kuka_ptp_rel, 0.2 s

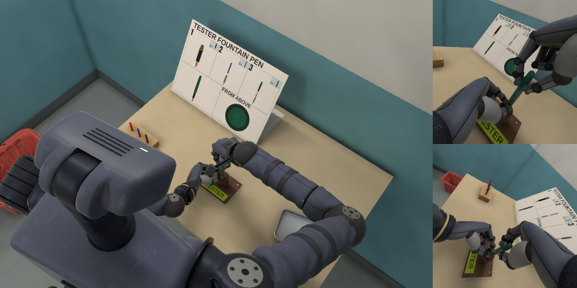R joints 62 30 -91 99 50 -45 23, 487 6 142, -1 -1 -100, 56 83 -1, 7, tips 16 38 123, 23 59 124, 6 61 124, -10 42 56, -22 41 51. L joints 12 22 -66 92 -50 -52 159, 486 13 65, 58 -64 -50, -74 -67 -1, 0, tips 15 -39 123, 16 -56 125, 7 -45 63, -10 -43 56, -22 -42 51. Torso joints 861. Base. Camera -85 -262 1274, 47 24 -85, 45 -89 0

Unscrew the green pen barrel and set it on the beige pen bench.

R: PTP_REL {A1 5.11, A2 -0.68, A3 -4.74, A4 -4.94, A5 21.31, A6 5.18, A7 -26.92}
R: GRIP(0.0)
L: PTP_REL {A1 0.00, A2 -0.02, A3 -0.01, A4 0.09, A5 0.05, A6 -0.09, A7 -0.12}
